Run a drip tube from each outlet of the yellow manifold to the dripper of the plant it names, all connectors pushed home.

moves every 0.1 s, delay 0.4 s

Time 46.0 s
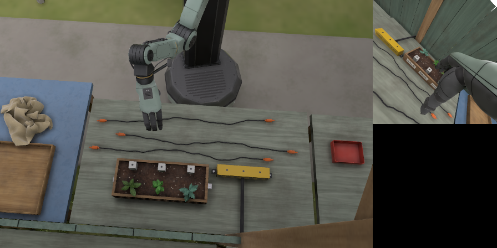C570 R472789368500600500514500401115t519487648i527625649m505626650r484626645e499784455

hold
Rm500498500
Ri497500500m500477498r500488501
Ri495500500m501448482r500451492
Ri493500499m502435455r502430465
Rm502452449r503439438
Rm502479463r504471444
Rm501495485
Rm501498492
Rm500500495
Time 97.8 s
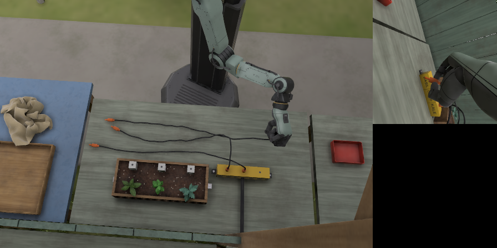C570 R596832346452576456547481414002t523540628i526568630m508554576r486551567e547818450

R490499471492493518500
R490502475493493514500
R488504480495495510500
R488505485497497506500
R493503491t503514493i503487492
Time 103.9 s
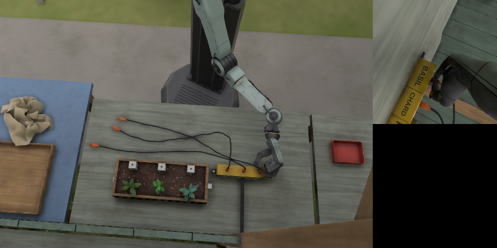C570 R585846316432531433571504430004t520540628i524572631m508554576r486551567e547815441

R502499501t502501500m500500507r500499507
R508496507i500498500m500499506
R515491515
R520482521m499500502r500500501
R521471524
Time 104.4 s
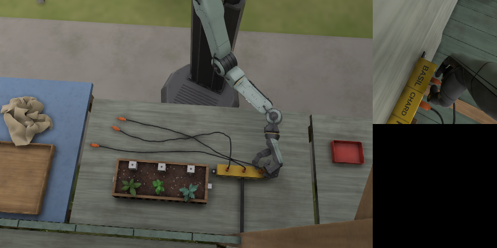C570 R585846316432531433571504430014t522533629i523580631m508553585r487548577e547815441

R513458526m500500501r500500501
R502450526
R486450523
R473454520
R460460519
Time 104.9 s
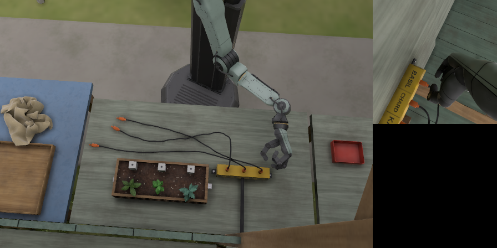C570 R594833328433531433571504430012t522534628i523578630m508553589r486548579e549817446

R450466519
R441473519
R437480518500502500500
R436486516500505498500
R436491515500509495500
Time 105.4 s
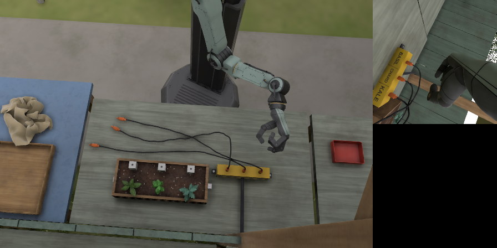C570 R578810339433532433572504431012t522534628i523578630m508552589r486548580e539821454

R435495515500513492500
R435499514501516489500
R434502514501517488500
R434505514501517488500
R435507513500517488500
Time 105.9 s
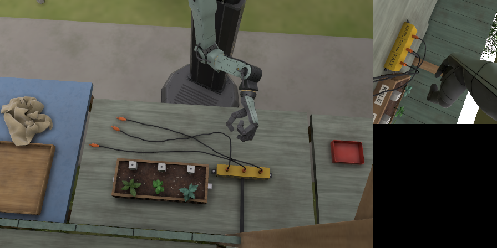C570 R544803349429538440564498423012t522534628i523578630m508552589r486548580e525825465

R435510513500518488500
R435512513501517489500
R437514512501517489500
R439515512501517488500
R439517513501516489500
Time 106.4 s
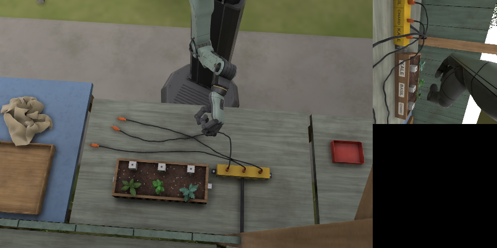C570 R508807357426556463536487408012t522534628i523578630m508552589r486548580e519826472

R438519512501516489500
R438522512501517488500
R437524512500517488500
R437526512500517488500
R438528512501517488500
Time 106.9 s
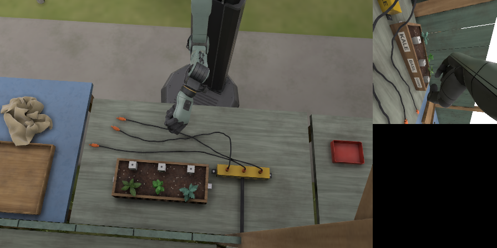C570 R475816365433573486505485401012t522534628i523578630m508552589r486548580e517826472

R440530512501517488500
R441534511501517488500
R444536509501517488500
R450536508500514490500
R459534505500510494500
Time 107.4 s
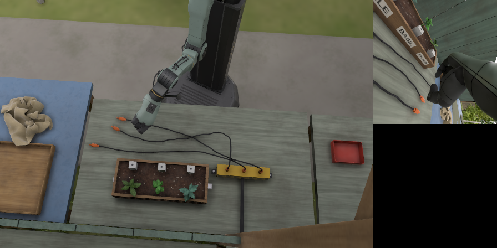C570 R443831372451587505471489405012t522534628i523578630m508552589r486548580e512825465

R470531503500507496500
R482526500500504498500
R490518499
R496508500
R498502501
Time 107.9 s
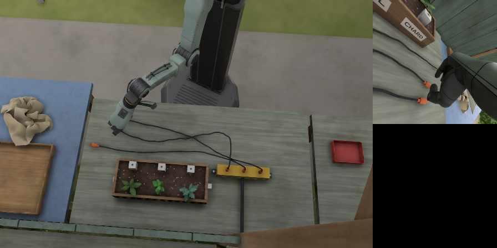C570 R420850376469594515450497414012t522534628i523578630m508552589r486548580e502823458

hold
hold
hold
R493508498
R488516496500500499500
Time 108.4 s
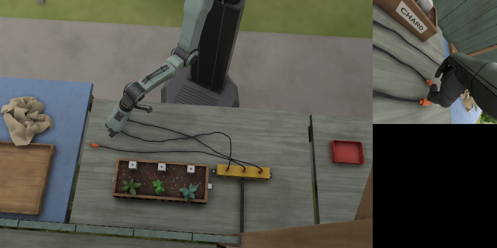C570 R418855375469594516449497414012t522534628i523578630m508552589r486548580e501823457

R491518497
R497514498t500501500i500498500
R500511499t500505500i501495500
R501508500
Ri501495500
Ri500495500
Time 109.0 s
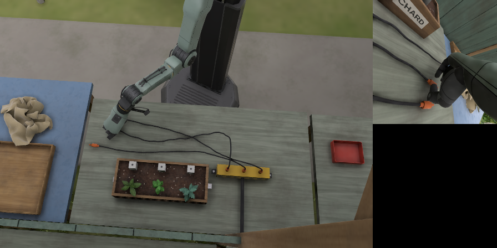C570 R414861374470594516449498414012t522534628i523578630m508552589r486548580e500822456

hold
R500502501500500500500t500497500i500501500
Rt501503498i501496498m500500499r500500498
Rt501510495i502491495m500500496r500500496
Rt501514493i502486493
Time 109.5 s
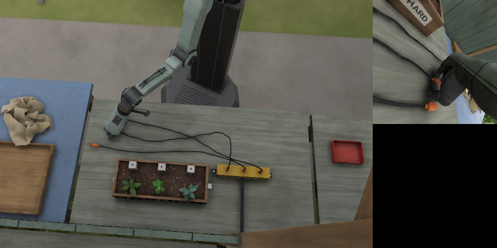C570 R414863374470594515449497414004t522539628i524572630m508552589r486548580e500822457

Rt501512494i502488494m500500496r500500496
Rt501513495i502487494m500500496r500500497
Rm500500496r500500497
Ri502486494m500500496r500501497
Ri503486493m500500496r500501497
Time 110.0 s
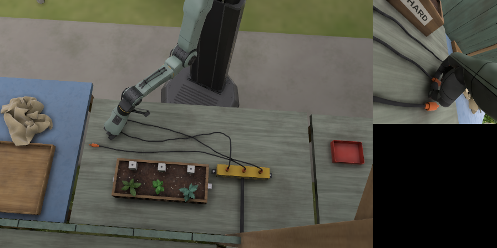C570 R414864374470594515449497414001t523541626i524570629m508552586r486548576e500823457

R501500500
R502491499499500499500m500500497r500501497
R505481497498500497500
R512472493495501492500t501509497i500490495m500501497r500501497
R520469488492501487500t501505499i499494497r500501498
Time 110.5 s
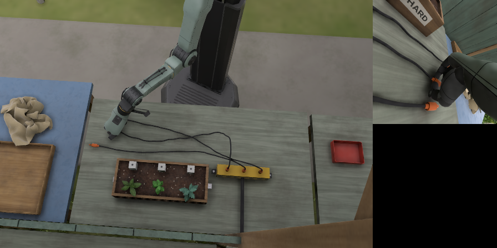C570 R414863374470594515449497414001t522541627i525569630m508553580r486549571e500823457

R530468482489501483500t501505498m500501498r500502498
R538470478487502480500t501507497i501492496
R544473475486502479500t502509496i502490495
R546476473486502478500t502511495i502489494
R547479472486502477500t502513494i503488493r500500501
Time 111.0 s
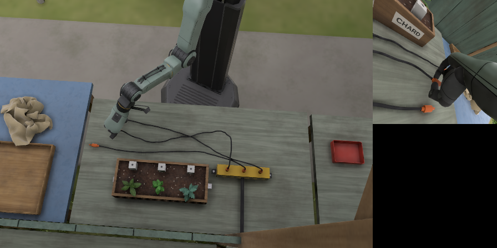C570 R422851370483598506447496415002t522540628i524569630m508553576r486551567e498822455

R548481472486502477500t502514493i503487492
R549484472486502478500
R549485472485502478500t501515494i501485492
R550486471485502478500t502515494
R550488471485502477500
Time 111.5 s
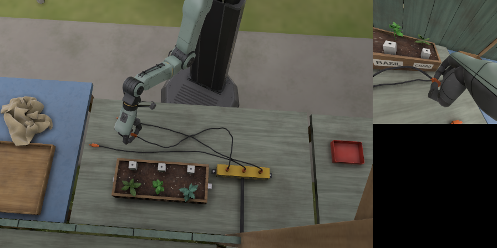C570 R448838354522596480442497418002t523541628i526569630m508554575r486552567e499822453

R550490470485502477500
R550491470485502478500
R549493471486502479500
R547495471487502480500
R541498474488502482500
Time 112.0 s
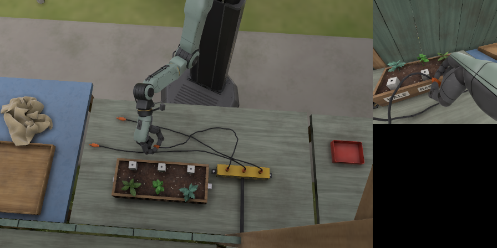C570 R476829338556571457439500421001t522541628i524569630m508554575r486552568e505823456

R533501478491502486500
R525503483494501491500
R518503488497501496500
R509502493
R503501498t503513495i503486492
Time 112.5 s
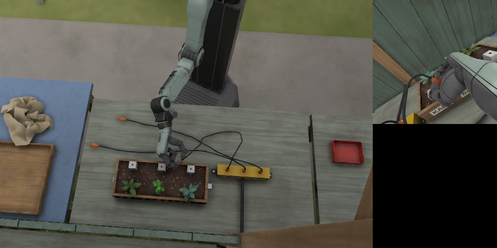C570 R502825322573536442437504422001t522541628i524569631m508554575r486552568e510824457

Rt502508497i502490494m500501500r500500499
R500500500500500499500t502505498i501492496
R500500500
hold
Rt501507497
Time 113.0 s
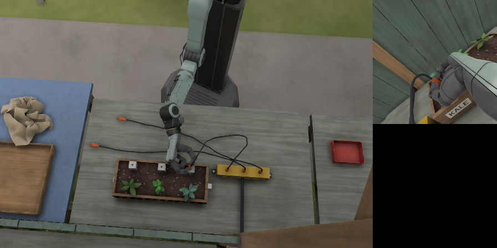C570 R508826317575530440437504423001t522541628i526569631m508554575r486552568e511824457

hold
hold
hold
hold
hold
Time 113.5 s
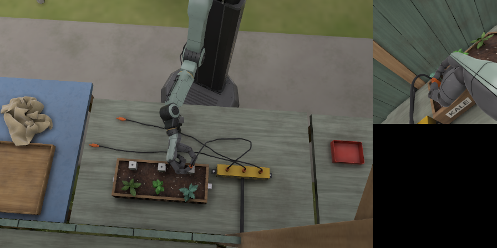C570 R508826317575529440437505423003t523540629i525569630m508555575r486552567e511824457

hold
hold
R502505499500500499500
R503510498
R503510499499500499500
